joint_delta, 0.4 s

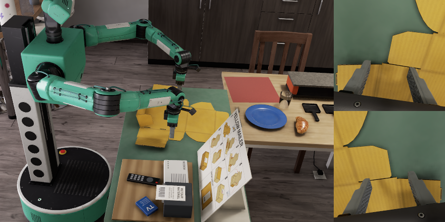R joints 104 32 -117 87 105 -71 50, 661 -188 57, 0 2 -100, -2 -100 -2, 60. L joints 89 34 -93 84 91 -86 48, 667 184 56, -2 -2 -100, -2 -100 2, 60. Torso joints 538. Base. Camera 731 -1631 1208, -6 81 -58, 99 10 4

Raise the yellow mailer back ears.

R453473504463479533500500 L462471498462476536492500 B500500500
